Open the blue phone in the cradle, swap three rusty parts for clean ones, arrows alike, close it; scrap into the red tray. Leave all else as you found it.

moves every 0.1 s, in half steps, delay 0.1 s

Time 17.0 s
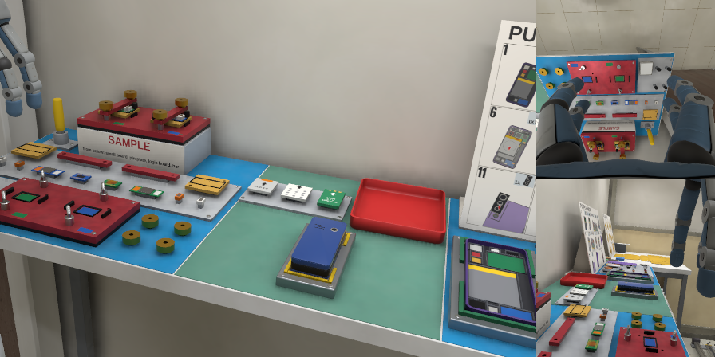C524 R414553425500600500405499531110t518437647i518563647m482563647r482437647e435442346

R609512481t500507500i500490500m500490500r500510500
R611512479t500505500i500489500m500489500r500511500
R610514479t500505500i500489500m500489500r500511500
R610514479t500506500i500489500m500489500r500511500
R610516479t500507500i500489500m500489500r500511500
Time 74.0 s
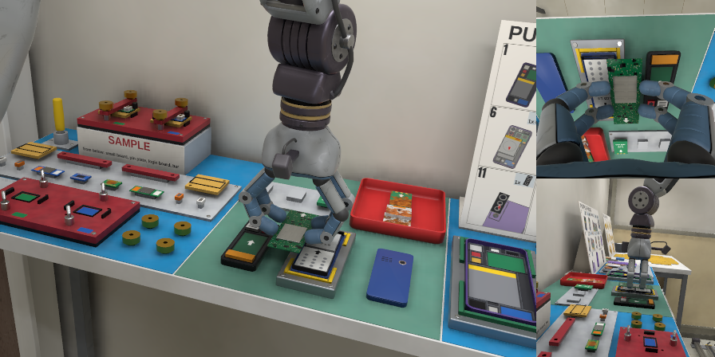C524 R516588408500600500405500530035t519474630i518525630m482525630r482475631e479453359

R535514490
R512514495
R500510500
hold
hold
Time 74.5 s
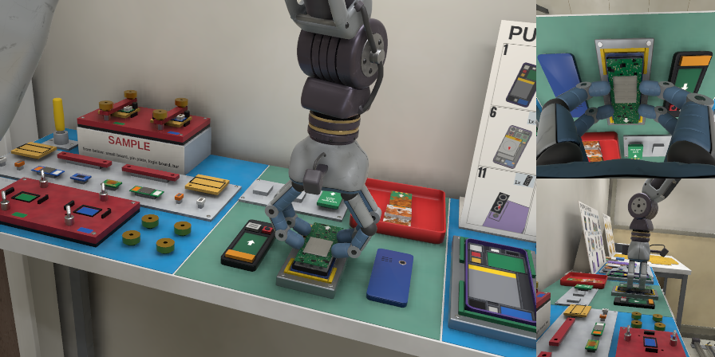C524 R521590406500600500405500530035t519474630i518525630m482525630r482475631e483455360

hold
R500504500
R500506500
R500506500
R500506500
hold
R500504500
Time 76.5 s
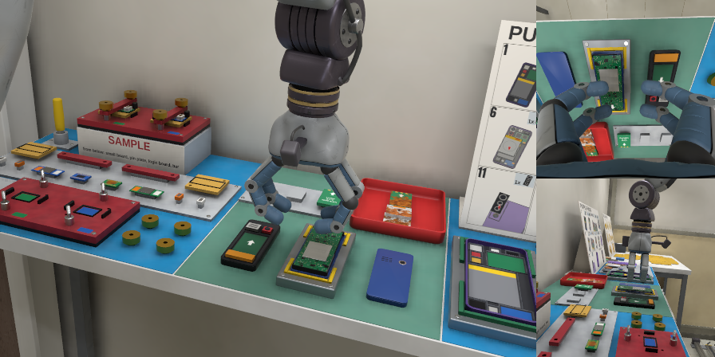C524 R513583409500600500405500530039t519472630i518527630m482528631r482472631e476451357

R471508508
hold
hold
hold
Rt499498502i500502502m500502502r500498502
Rt499489510i500512510m500512510r500488510
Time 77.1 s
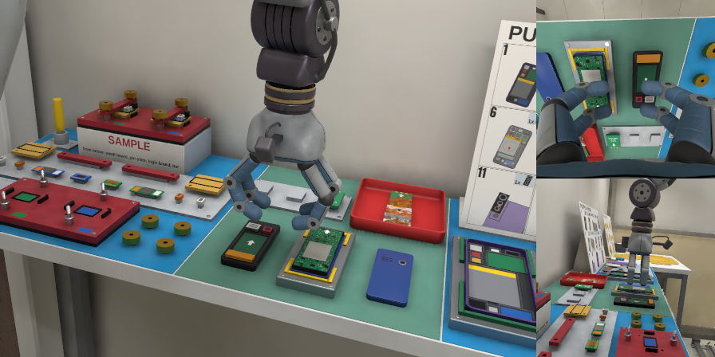C524 R508583410500600500405500530039t519472631i518527630m482528631r482472631e473450358

Rt500472516i500529516m500528516r500472516
Rt500461513i500535514m500535514r500465514
Ri500530507m500530507r500470507
Rt500480499i500520500m500520500r500480500
Rt500492499i500510499m500510499
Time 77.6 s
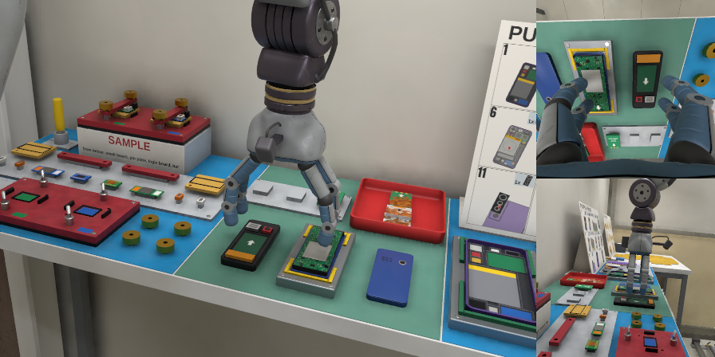C524 R508583410500600500405500530119t518432648i518567648m482567648r482433648e473450358

hold
Ri500502500
Rr500499500
R498500502t500506500i500496500m500496500r500503500
R496500502t500510500i500492500m500493500r500507500
R494500504t500511500i500489500m500490500r500510500
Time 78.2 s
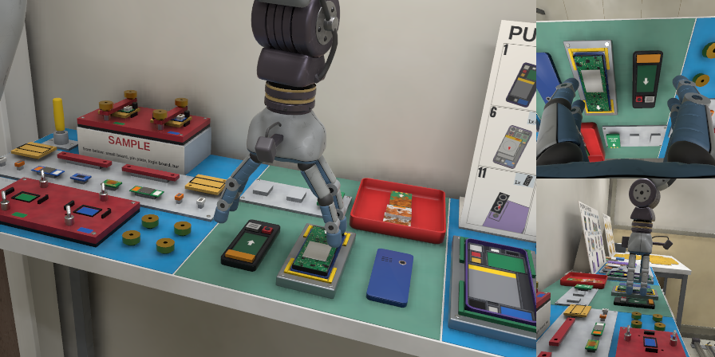C524 R508583411500600500405500530126t518430647i518571647m482571647r482428647e473450358

R492500504t500509500i500489500m500490500r500511500
R490500503t500507500i500490500m500489500r500511500
R488500503t500505500i500490500m500489500r500511500
R486500505t500505500i500489500m500489500r500511500
R484500507t500505500i500489500m500489500r500511500
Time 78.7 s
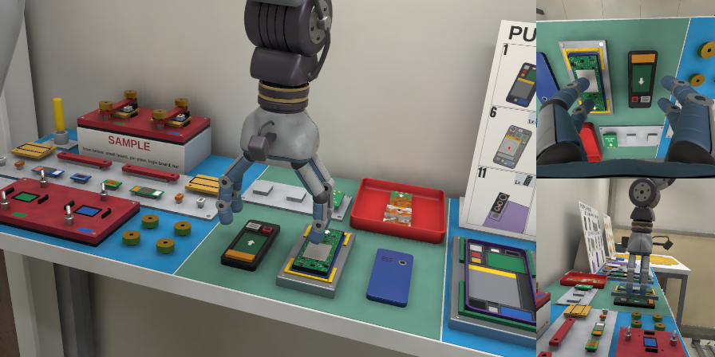C524 R506583411500600500405500530099t518442647i518557647m482557647r482444647e472450358

R482500507t500506500i500489500m500489500r500511500
R482502505t500507500i500489500m500489500r500511500
R482504505t500508500i500488500m500489500r500511500
R484506505t500509500i500490500m500490500r500510500
R488508503t500509500i500495500m500495500r500505500
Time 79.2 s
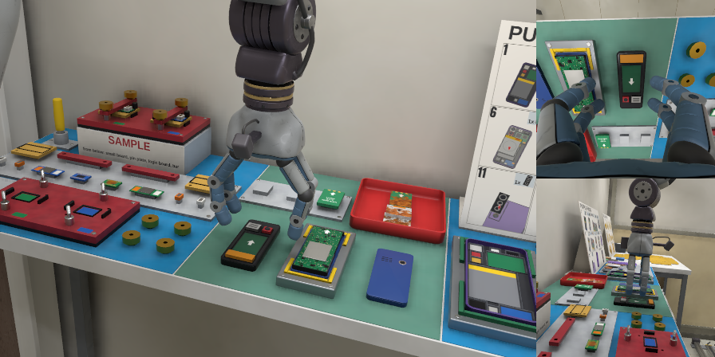C524 R501584413500600500405500530069t518453647i518538647m482539647r482461647e470450359

R492510504t500509500i500497500m500496500r500504500
R494510502t500505500
R496508502t500505500
R500508500t500502499i500496499m500496499r500503499
R500512500t500506498i500491498m500491498r500508498
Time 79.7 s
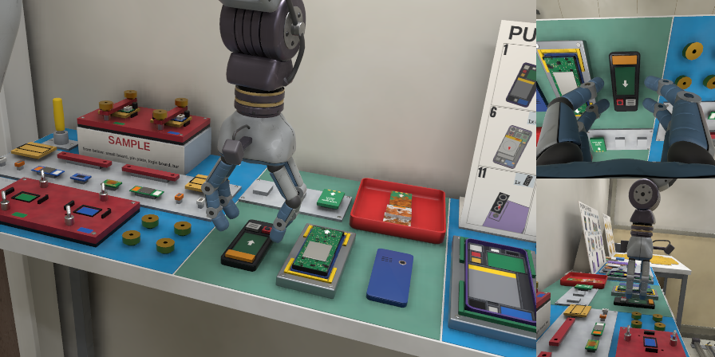C524 R499586413500600500405500530055t518464647i518534647m482534647r482466647e470451360

R500512500t500502500i500499500m500500499r500499500
R500508500i500502500m500503500
Rm500505501r500496501
Ri500503500
hold
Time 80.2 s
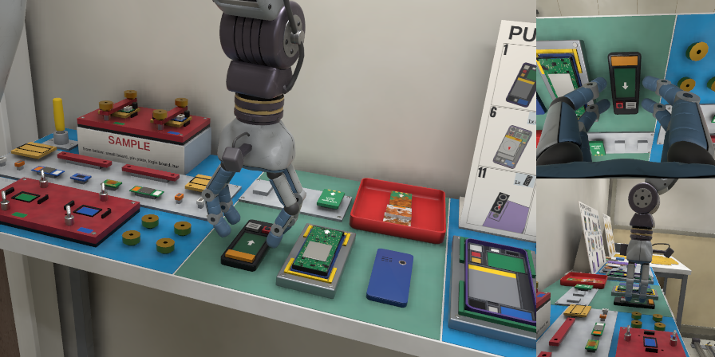C524 R499588413500600500405500530051t518466647i518533646m482534647r482467647e471452361

hold
R500512500
R500522500
R500520500
R500510500
hold
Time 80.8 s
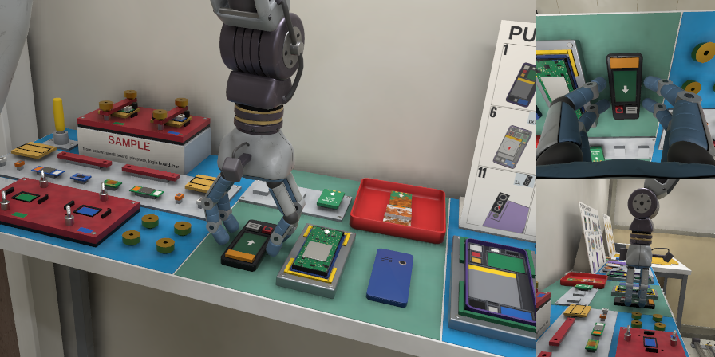C524 R499591413500600500405500530051t518466647i518533646m482534647r482467647e472453364

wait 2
Rt500502500i500499501m500498500r500502500
Rt500506500i500496501m500495500r500505500
Ri500495500r500505500
Rt500506500i500495500m500495500r500505500
Rt500501500i500498500m500499500r500501500
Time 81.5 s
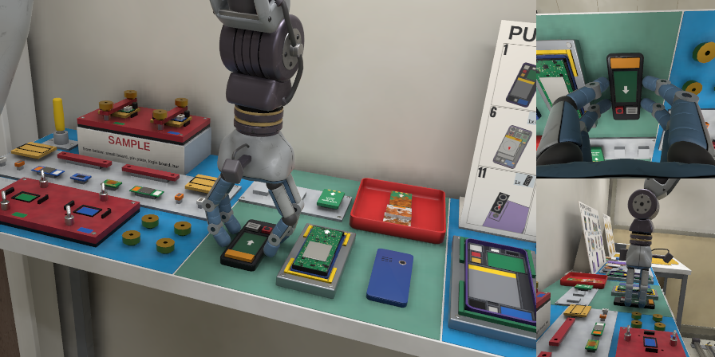C524 R499592413500600500405500530045t518471647i518531647m482531647r482470647e472453364

Rt500507498i500490498m500491498r500509498
hold
Rt500507498i500490498m500490498r500510498
Rt500506499
Rt500505499i500492498m500492498r500509498
Rt500505499i500491498m500491498r500510498
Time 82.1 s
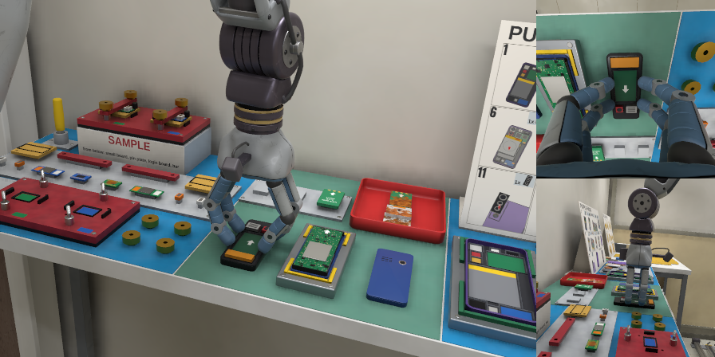C524 R499591413500600500405500530031t518478646i518525646m482525646r482475646e472453363

Ri500489497m500489497r500512497
R500502500t500506498i500488497m500488497r500513497
R500498500t500507498i500486496m500487496r500514496
R500484500t500508498i500485496m500485496r500516496
R504468498t500509497i500484495m500484495r500517495
R529454492t500511497i500483495m500483495r500519494
R555454481t500512496i500482494m500482494r500520493
R580470473i500480493m500481493r500522492
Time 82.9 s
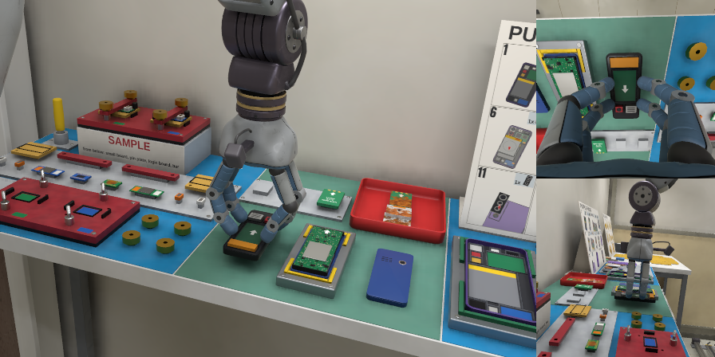C524 R501585413500600500405500530031t518478646i518524646m482524646r482475646e471451360

R586490469t500513495i500479493m500479493r500523492
R578506475t500514495i500478492m500478492r500524491
R555510481
R529514490
R510512495
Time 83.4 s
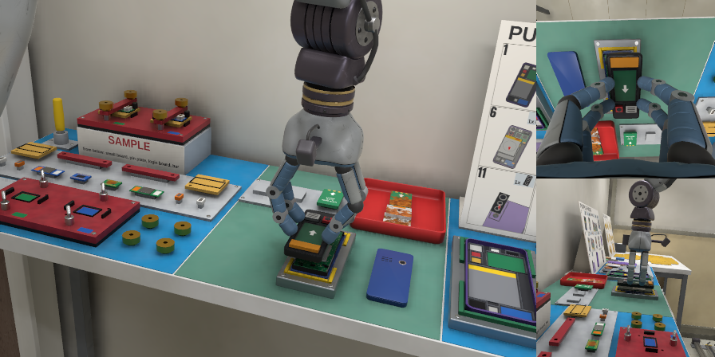C524 R520583406500600500405500530031t518478646i518524646m482524646r482475646e480452356

R500510500
R500506502
hold
hold
hold
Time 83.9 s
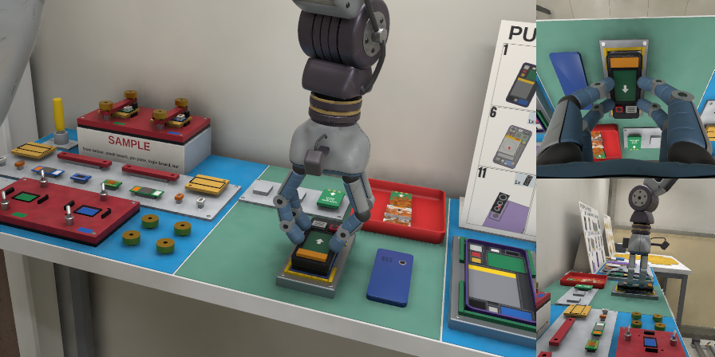C524 R521585406500600500405500530031t518478646i518524646m482524646r482475646e480453357

R500502500t500522490i500467485m500467485r500535484
R500506498t500523490i500466484m500466484r500536483
R500508498t500524489i500465483m500465483r500537482
R500508500i500464482m500464482r500538481
R500510500t500525488i500462481m500463481r500539480
R500514500t500526488m500462481r500540480
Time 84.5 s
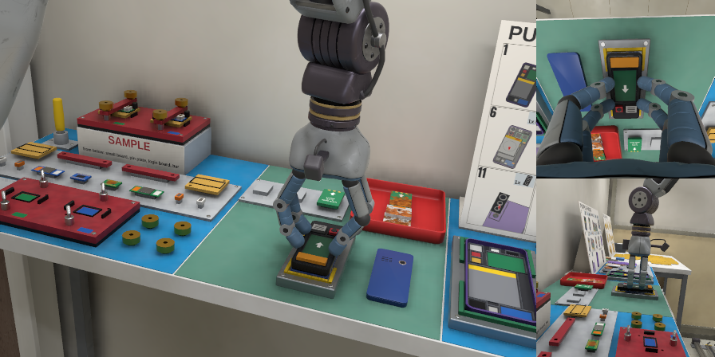C524 R521586406500600500405500530031t518478646i518525646m482525646r482475646e481453357

R500520500t500527487i500460480m500461480r500541479
R500526500t500528487i500459479m500459479r500542478
R498528500t500528486i500458478m500458478r500543477
Rt500529486i500457477m500457477r500544476
R500518500t500530485i500456476m500457476r500545475
R500508500t500531484i500455475m500456475r500546474
R500502500i500455474m500455474r500547473
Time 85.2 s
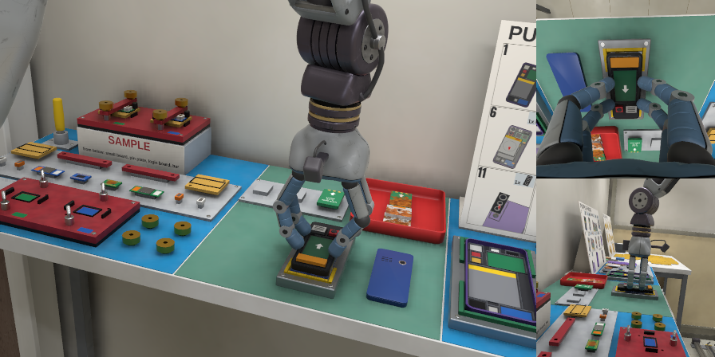C524 R521586406500600500405500530031t518478646i518525646m482525646r482475646e481453358

R500498500t500532483i500454473m500454473r500547472
R500496500t500533482i500453471m500453471r500548470
Ri500452470m500452470r500549469
Rt500534481i500451469m500451469r500550468
Rt500535480i500450468m500451468r500551467
hold
Rt500527487i500460479m500460479r500541478
R500494500t500509497i500483494m500483494r500518494
Rt500495501i500502500m500502500r500498500
R500490500t500493501i500505501m500505501r500496501
R500488500t500491501r500495501
R500488504t500495500r500496500
